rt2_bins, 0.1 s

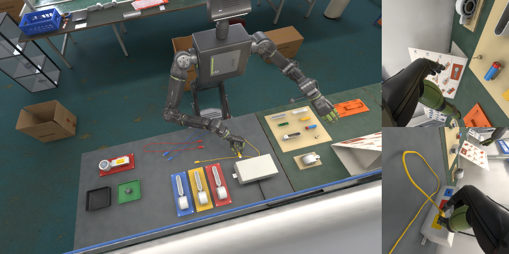R 515 -26 70, 72 1 -69, -1 100 1, 4, tips 15 33 125, 16 60 126, 7 45 64, -10 43 57, -22 42 52. L 451 494 163, 6 73 -68, -100 9 1, 96, tips 15 12 123, 21 -106 124, 4 -106 125, -13 -107 122, -28 -104 102. Base. Camera 821 -311 1043, -49 5 -87, 23 97 -7

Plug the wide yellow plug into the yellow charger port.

0 130 127 125 128 128 128 255 128 128 128 128 128 128 128 128 128 128 128 128 128 128 128 128 128 128 128 128 128 0 128 128 128 128 128 128 128 128 128 128 128 128 128 128 128 128 128 128
